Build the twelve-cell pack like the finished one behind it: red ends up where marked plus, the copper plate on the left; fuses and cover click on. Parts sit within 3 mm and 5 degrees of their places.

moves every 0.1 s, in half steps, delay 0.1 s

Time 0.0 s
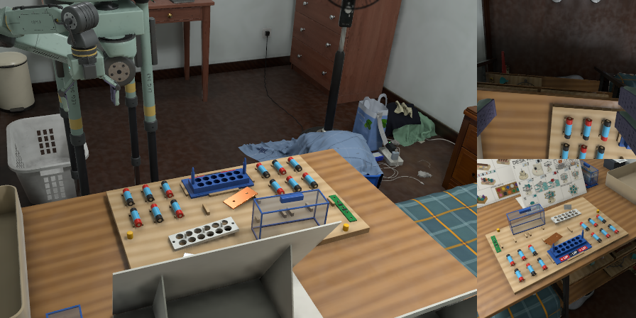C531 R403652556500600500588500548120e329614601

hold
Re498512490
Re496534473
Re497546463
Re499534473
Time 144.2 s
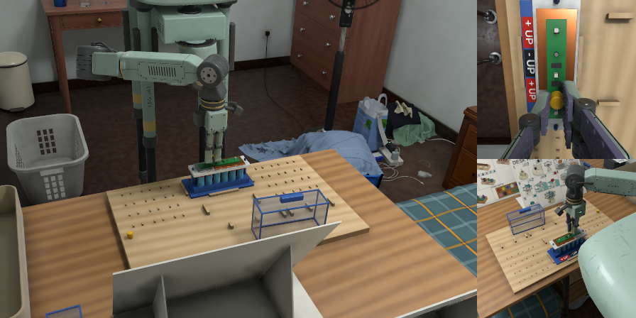C531 R488676540500600500540500409013e404626570

R500510500
R502512501
R500512500
R500514500
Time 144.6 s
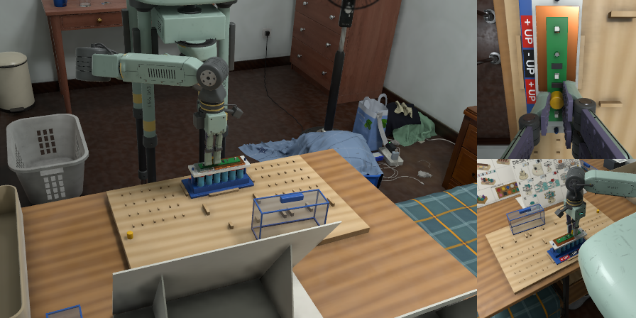C531 R488678540500600500540500408013e404627570

R500516500
R500518500
R500518500
hold
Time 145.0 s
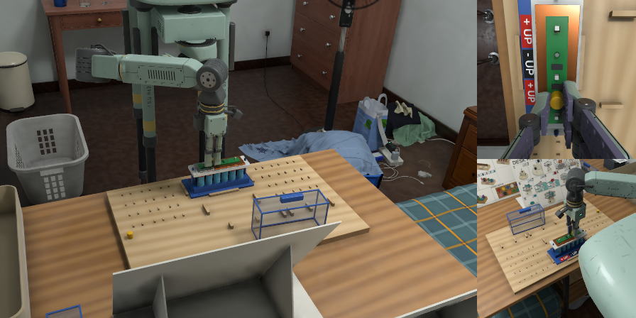C531 R488679540500600500540500409013e403628570

hold
R500514500
R500508500
R500504500
R500500500
R500498500
hold
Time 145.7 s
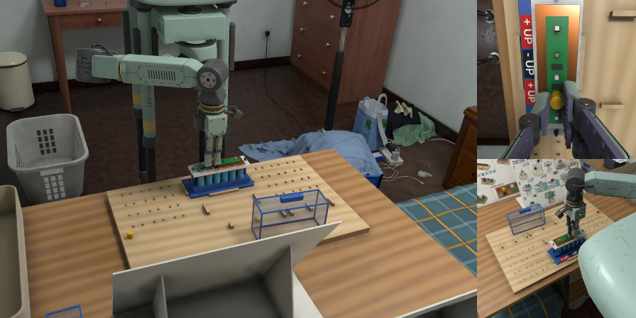C531 R488679540500600500540500409013e404628570

hold
hold
R500500500498500499510
R500500500498500499509
hold
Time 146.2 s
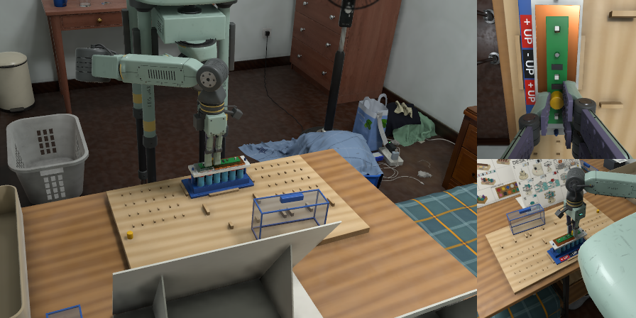C531 R488679540500600500540500409014e403628571

hold
R499488497
R494460491
R480442475
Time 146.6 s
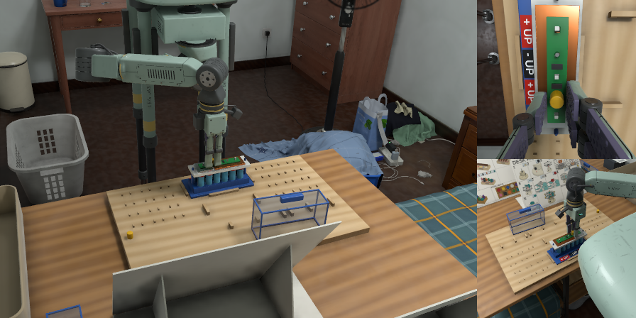C531 R488678540500600499540499408022e403627571

R457442449
R440460424502500501504
R428484412
R426508408500500500500
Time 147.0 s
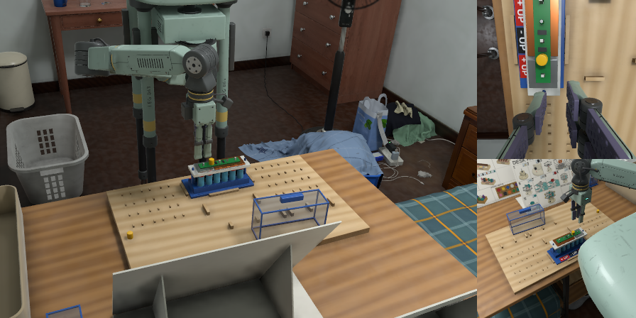C531 R481667531501600499540499409022e403625573

R426522408
R426534411e501500498
R426542411e503492499
R429544414e508506488
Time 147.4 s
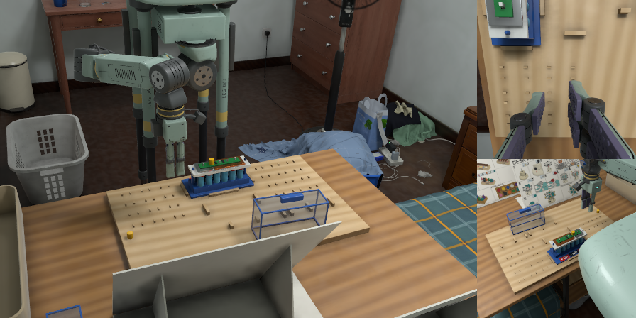C531 R464670509501600501540500409026e402628573

R433552415
R436558419
R442562427
R456558446
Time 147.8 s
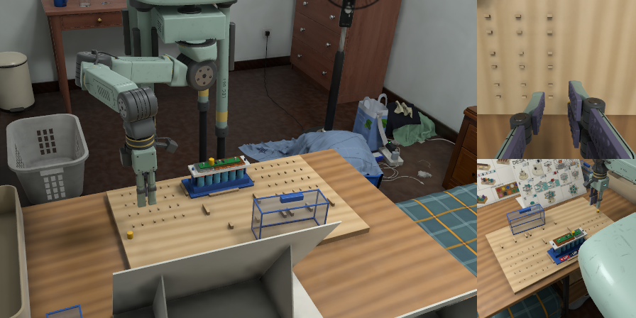C531 R449681491501600501540500408026e404632568

R471552463
R485538479
R495520492
hold
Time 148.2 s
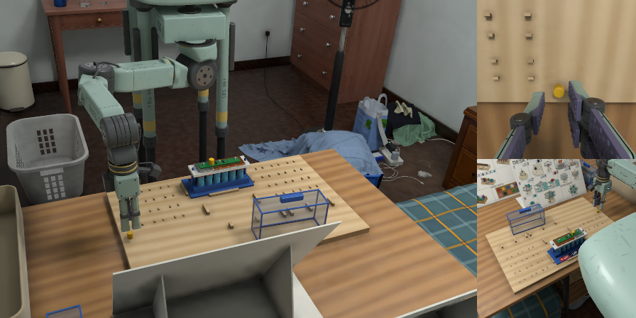C531 R442691482501600501540500409026e406637565

hold
hold
R499512497
R500522496
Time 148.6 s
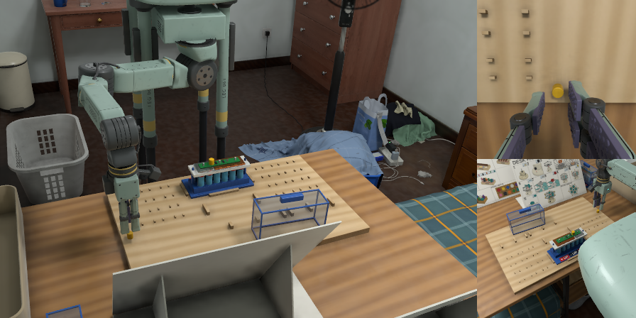C531 R442692482500600500540500408026e406638565

R501526498
R500524500
R500522500
R500520500
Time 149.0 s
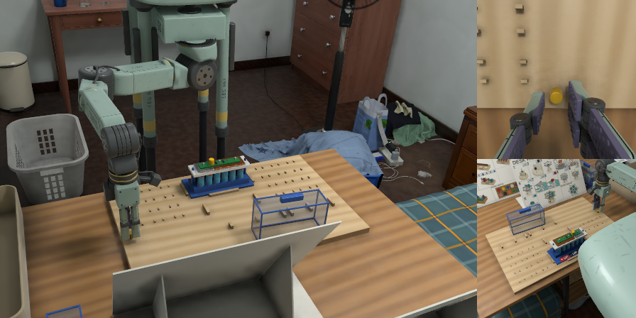C531 R442697482500600500540500408026e406640565

R500512500
R500502500500500500474
hold
hold
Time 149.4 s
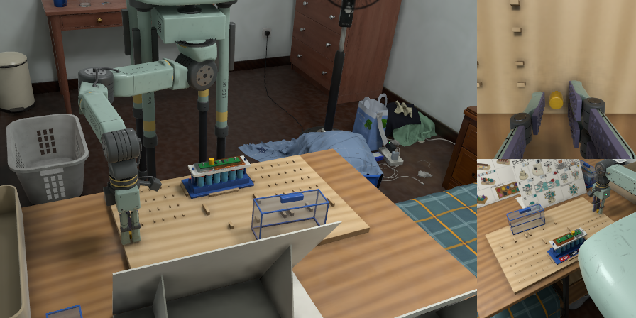C531 R442699482500600500540500408026e405641565

R500500500
hold
hold
hold
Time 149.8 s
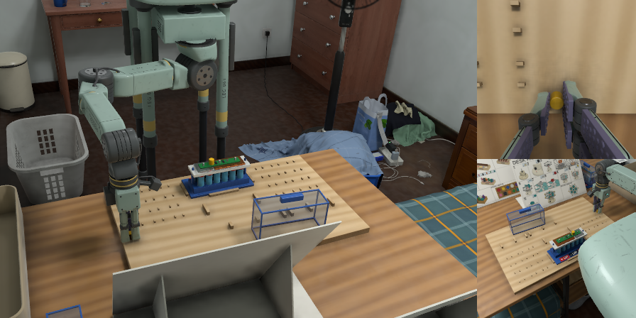C531 R442699482500600500540500408014e405641565

hold
R500498500
R500490500
R503478502
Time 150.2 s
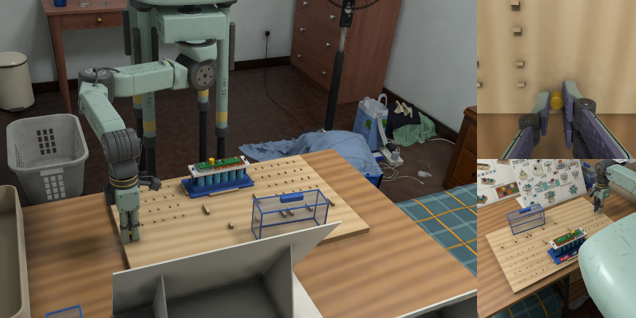C531 R442699482500600500540500408013e405641565

R514454516
R529434533
R550430556
R568438572
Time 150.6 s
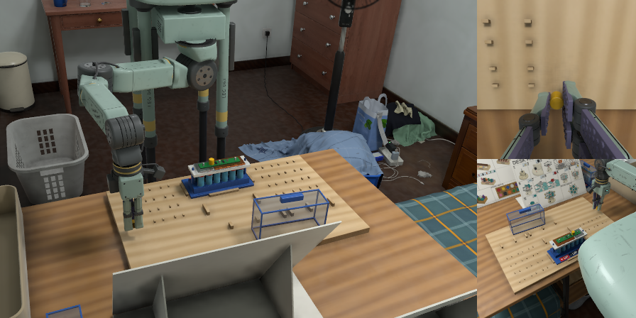C531 R445690485500600499540499408013e405636566

R574450580
R580458586
R580466586
R582472588
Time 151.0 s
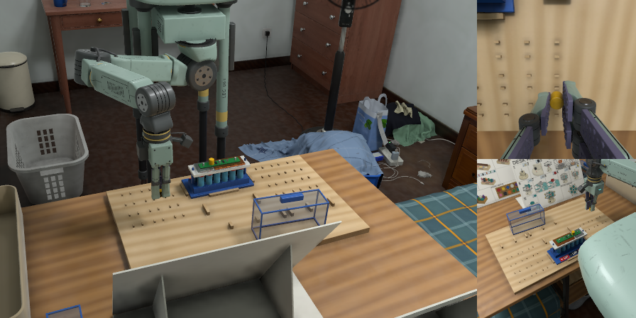C531 R460678502500600499540499409013e402629571

R583478589
R583482589
R585486590
R586492592
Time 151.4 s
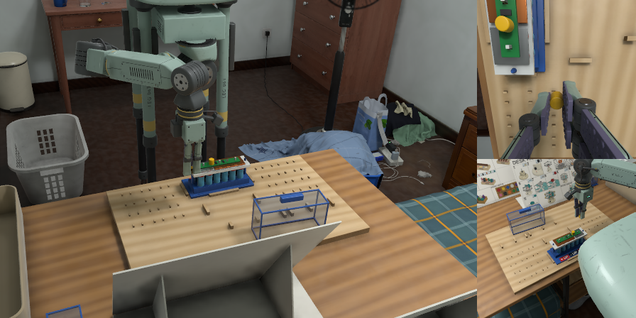C531 R478673521500600499540499408013e404623572

R580500586
R570508576
R551518554
R535524534
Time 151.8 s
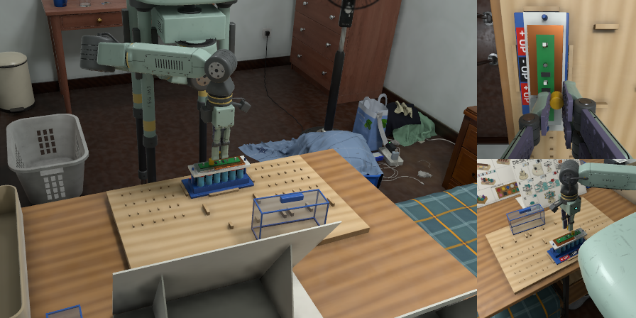C531 R495673540500600499540499408013e409619569

R517518518
hold
hold
hold
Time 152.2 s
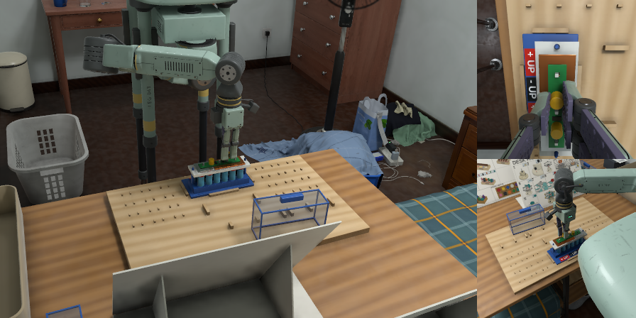C531 R499676545500600500540500409013e411619567

hold
R501502498
R501506498499500502500
R500508500
R500510500
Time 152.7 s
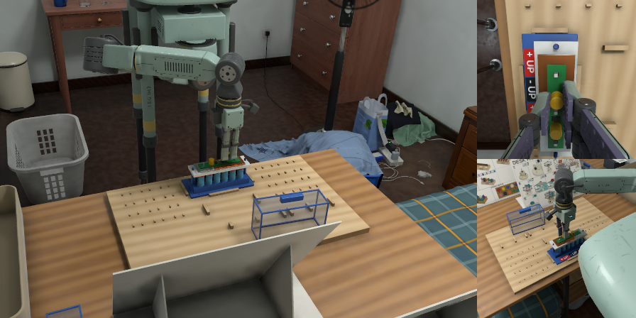C531 R499677544500600500540500408013e411619566

R500512500
R500512500
R500516500
R498520499
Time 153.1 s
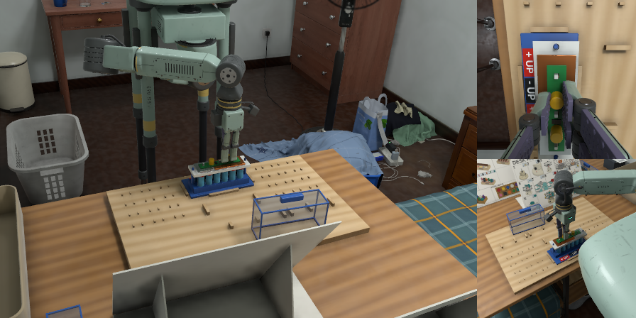C531 R499678544500600499540499408013e411619566

R500522500
R500524500
hold
hold
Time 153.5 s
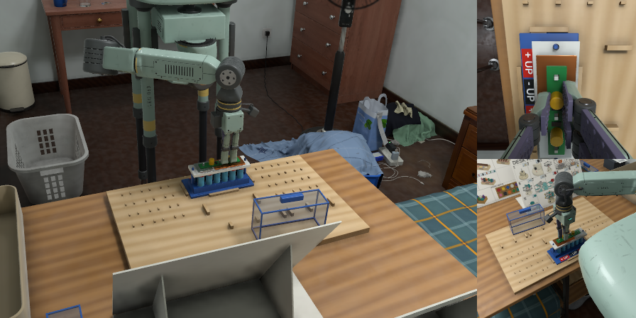C531 R499679544500600499540499408013e411620566

R498514499
R498510499
R500504500
R500500500
hold
